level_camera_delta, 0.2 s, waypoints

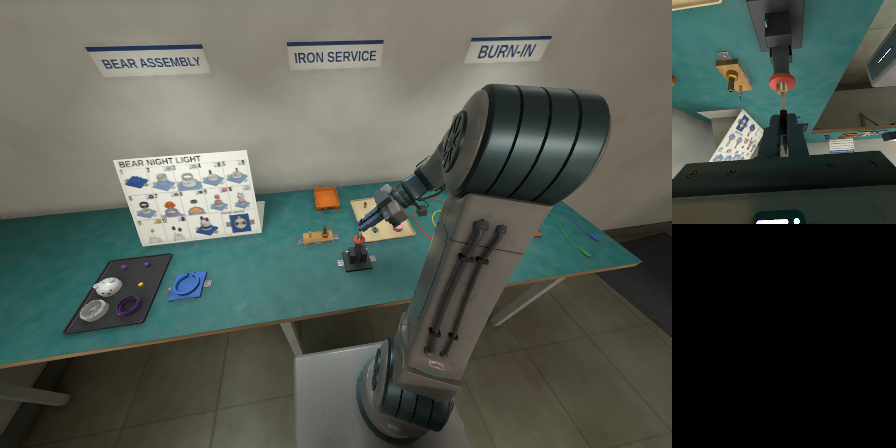R 79 465 446, -70 71 -10, 15 1 -99, 8. Camera 642, 0 72 70, 100 0 0

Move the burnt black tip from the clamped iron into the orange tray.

R499476503501499498493
